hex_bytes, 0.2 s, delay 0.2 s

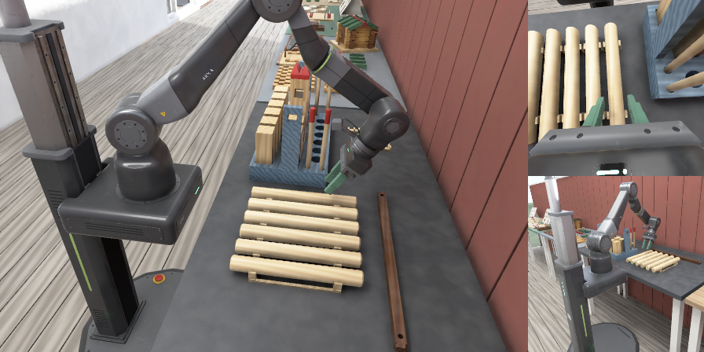R 180 557 797, -50 86 8, 15 0 99, 41. Base. Camera 1454, 1 56 83, 100 -1 0

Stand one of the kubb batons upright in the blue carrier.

7837F68CF7F17EB8189FE800800800
